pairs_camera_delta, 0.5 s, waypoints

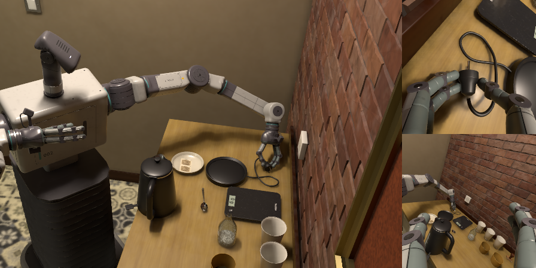R -373 -13 1298, 88 -18 45, 47 15 -87, 126, tips 0 -75 146, 12 74 147, -12 74 147. L 295 132 1956, -12 99 1, -91 -11 -40, 27, tips 0 22 144, 12 -24 146, -12 -20 145. Camera 1286, 5 -80 -60

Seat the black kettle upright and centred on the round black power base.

R: position x=+0 y=+0 z=+0 rotation rx=+0.0 ry=+0.0 rz=-0.1 | L: position x=+0 y=+0 z=+0 grip=+46 thumb thumb_x=+0 thumb_y=+25 thumb_z=+1 index index_x=+0 index_y=-23 index_z=+0 middle middle_x=+0 middle_y=-26 middle_z=+1
